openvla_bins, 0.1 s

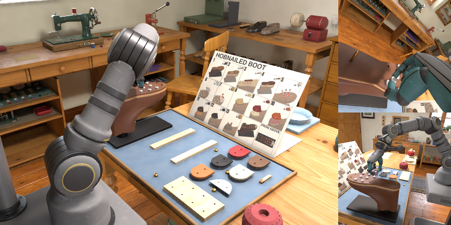R -104 -91 1132, 0 90 43, -24 -42 88, 2, tips 15 27 90, 15 48 91, 5 36 55. Base. Camera 609, -1 -90 -43

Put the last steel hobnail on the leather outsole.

125 129 134 128 128 128 1 128 128 128 128 128 128 128 128 128 128 128 128
